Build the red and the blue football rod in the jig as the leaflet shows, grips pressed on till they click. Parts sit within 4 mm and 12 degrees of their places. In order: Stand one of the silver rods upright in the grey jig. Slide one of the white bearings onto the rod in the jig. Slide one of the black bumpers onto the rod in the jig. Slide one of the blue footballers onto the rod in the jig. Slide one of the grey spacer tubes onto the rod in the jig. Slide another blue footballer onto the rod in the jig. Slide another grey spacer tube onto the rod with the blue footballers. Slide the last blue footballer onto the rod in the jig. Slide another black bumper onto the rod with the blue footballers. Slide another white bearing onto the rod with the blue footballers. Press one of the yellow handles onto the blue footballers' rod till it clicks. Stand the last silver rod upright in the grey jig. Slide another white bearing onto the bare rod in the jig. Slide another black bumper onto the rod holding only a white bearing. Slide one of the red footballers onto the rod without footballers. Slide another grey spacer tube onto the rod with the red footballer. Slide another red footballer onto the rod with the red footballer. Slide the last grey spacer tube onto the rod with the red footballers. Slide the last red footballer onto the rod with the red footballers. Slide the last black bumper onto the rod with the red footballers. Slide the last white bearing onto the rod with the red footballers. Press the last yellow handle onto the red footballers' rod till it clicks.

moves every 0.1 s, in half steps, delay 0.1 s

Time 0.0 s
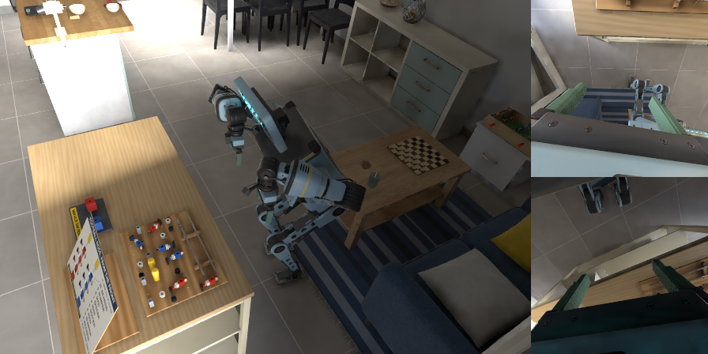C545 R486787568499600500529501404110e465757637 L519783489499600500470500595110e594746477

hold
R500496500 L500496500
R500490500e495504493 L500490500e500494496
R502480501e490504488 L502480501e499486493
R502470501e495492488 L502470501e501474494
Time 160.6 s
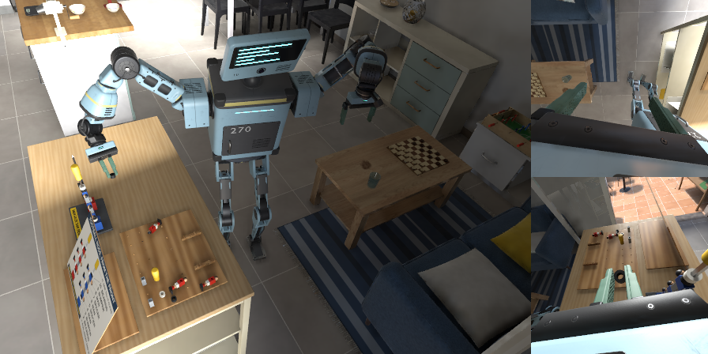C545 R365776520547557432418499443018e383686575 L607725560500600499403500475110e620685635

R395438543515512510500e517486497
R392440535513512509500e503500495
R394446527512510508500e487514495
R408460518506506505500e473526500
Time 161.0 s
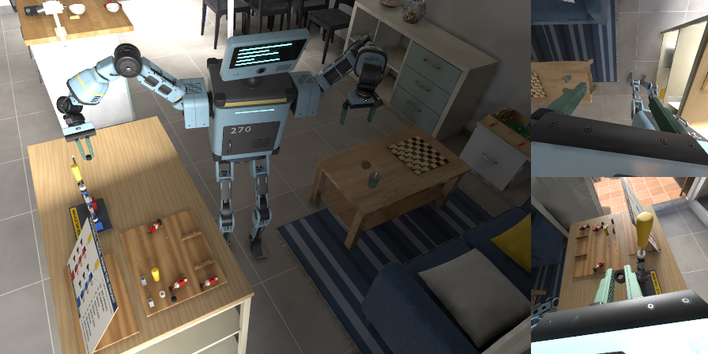C545 R345764528538566435414499449018e385683575 L607725560500600499403500475110e620685635

R425478511
R451502504500502500500
R475518501
R494524499
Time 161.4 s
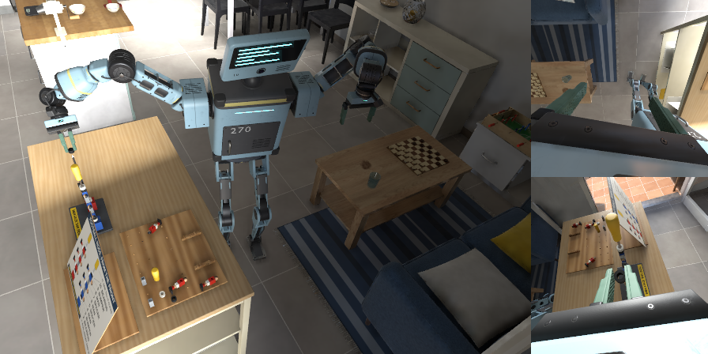C545 R329759531535569436413499452018e379689576 L607725560500600499403500475110e620685635

R501522498
R501520498
R500518500
R500512500
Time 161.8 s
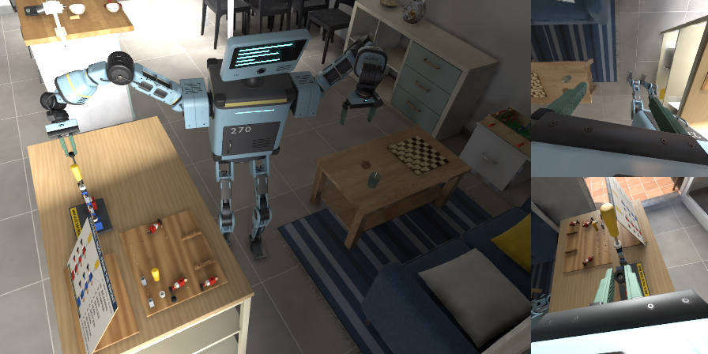C545 R328764531534569436412499452018e377692576 L607725560500600499403500475110e620685635

hold
hold
hold
hold
R500520500
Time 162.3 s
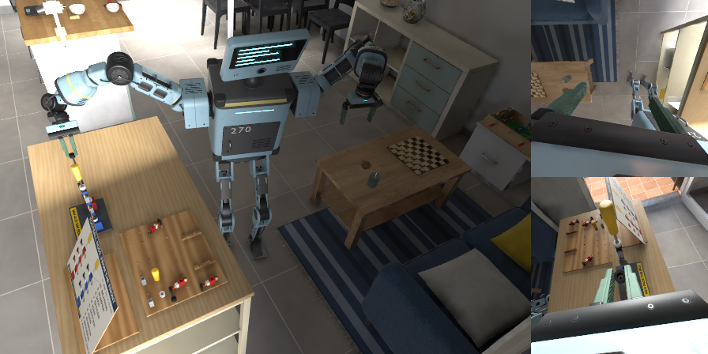C545 R328765531534569436412499452018e376692576 L607725560500600499403500475110e620685635

R500542500e488518494
R500570500e478530491
R500590500e471542494
R499604502e467552499
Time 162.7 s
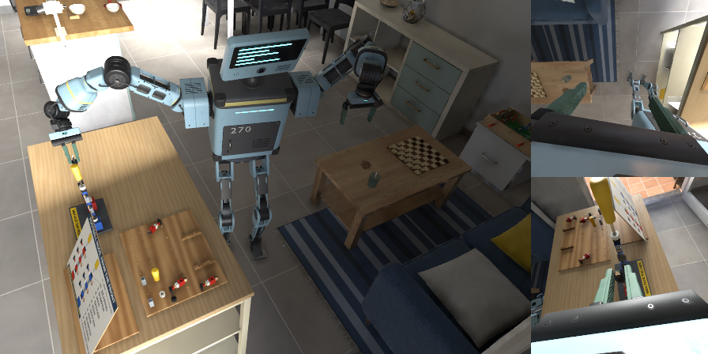C545 R328777531534569436412499452018e374696575 L607725560500600499403500475110e620685635

R499608502e466560496
R498606499
R500608500
R500608500
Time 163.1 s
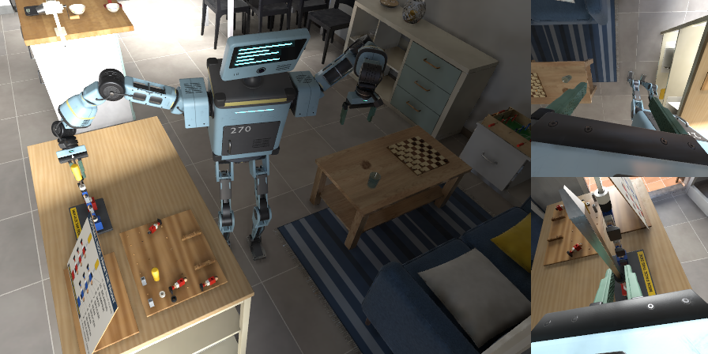C545 R328798531535569436413499451018e366710574 L607725560500600499403500475110e620685635

R500604500
R500590500
R500574500
R500552500
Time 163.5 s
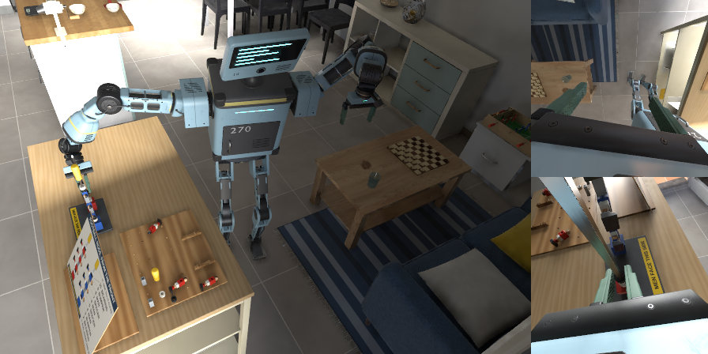C545 R327820531535569436413499451018e360726575 L607725560500600499403500475110e620685635

R500534500
R499516502
R502504501500500500513
R500500500
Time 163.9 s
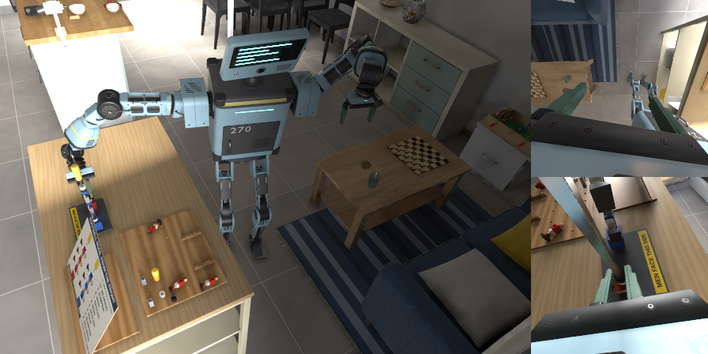C545 R327828531534569436413499451020e359733575 L607725560500600499403500475110e620685635

hold
hold
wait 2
R492488516
R485478533
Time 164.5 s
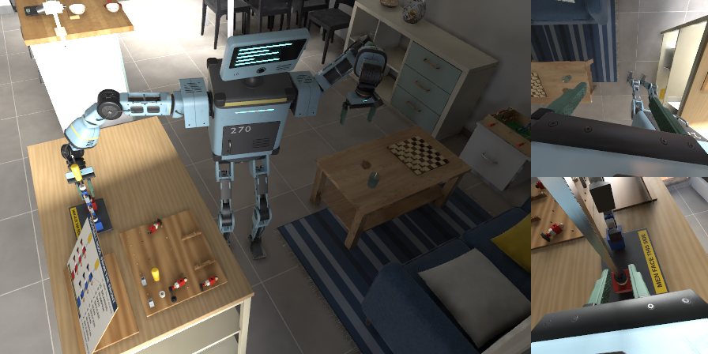C545 R327828531534569436413499451031e359734575 L607725560500600499403500475110e620685635

R493476546
R512478551500500500497
R551484546
R590492535502500501500
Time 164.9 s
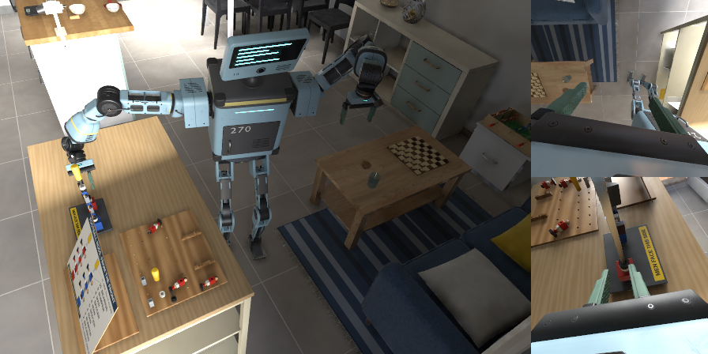C545 R327824540534569436412499452029e359729576 L607725560500600499403500475110e620685635

R606500516511502505500e525426490
R607506496522504509500
R595512485540506518500
R580510480554508525500
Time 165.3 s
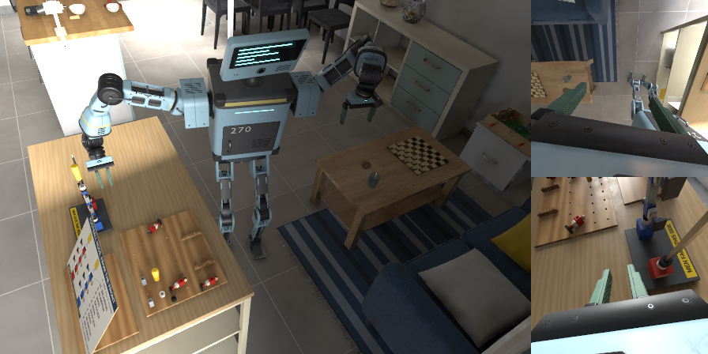C545 R348823544529575441411499454028e364713574 L607725560500600499403500475110e620685635

R573508476559512525500
R570508468556518522500
R576506451544534515500
R581506438525546508500
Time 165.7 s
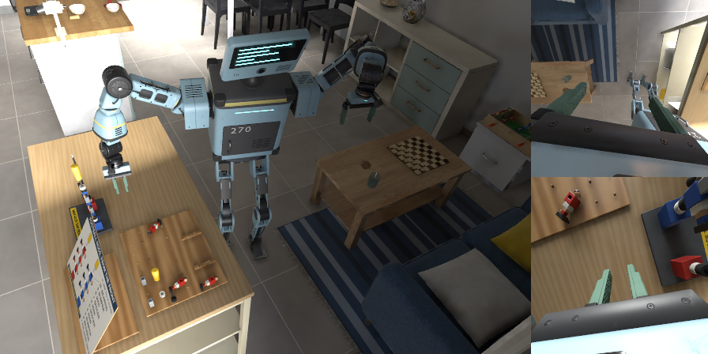C545 R365825538509596475407499463028e378699561 L607725560500600499403500475110e620685635

R563504447505540503500
R537500467494528499500e441514568
R523498476486522497500e415532601
R519500476485520499500
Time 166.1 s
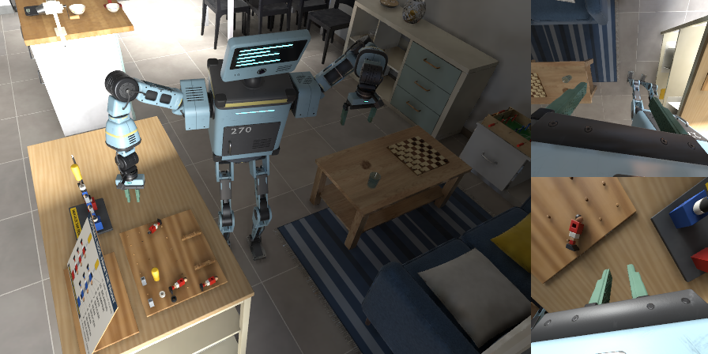C545 R378826527500598483400498491028e380699558 L607725560500600499403500475110e620685635

R521502472485518499500
R524502470481522502500e453552552
R525500463473528504500e456566547
R528500458465532507500e459580537
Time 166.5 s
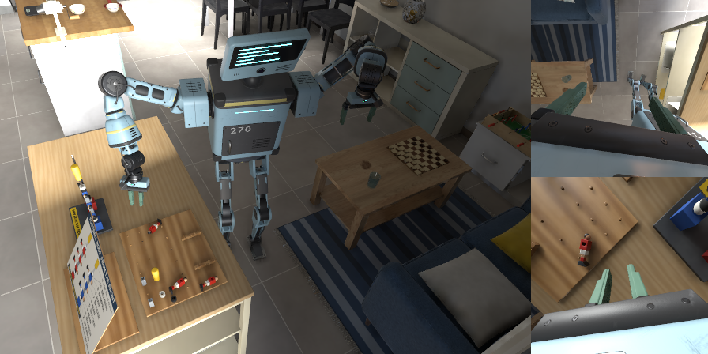C545 R383827522496596471400498507028e366709574 L607725560500600499403500475110e620685635

R533502454459536510500
R534500446453540514500
R540502444454538515500
R544508448463534515500
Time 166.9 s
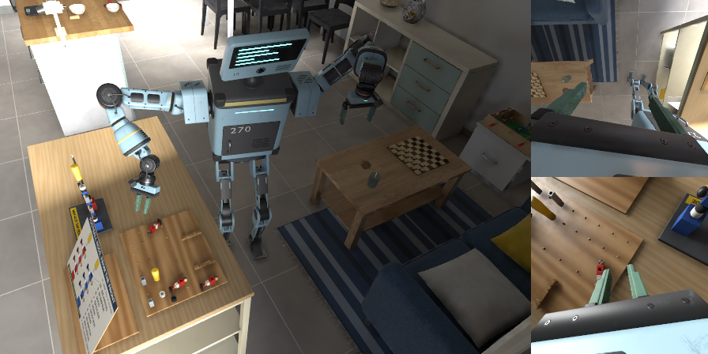C545 R390827512478582447406497534028e359730577 L607725560500600499403500475110e620685635

R538518461478522511500
R525526477492510507500
R514520489
hold
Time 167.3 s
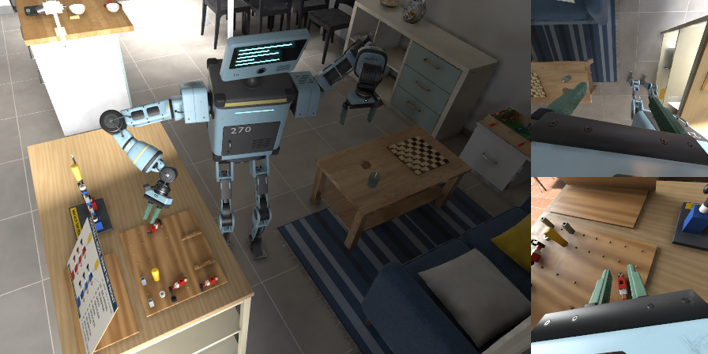C545 R398830503463569438413498549028e361753568 L607725560500600499403500475110e620685635

hold
hold
hold
R499518502
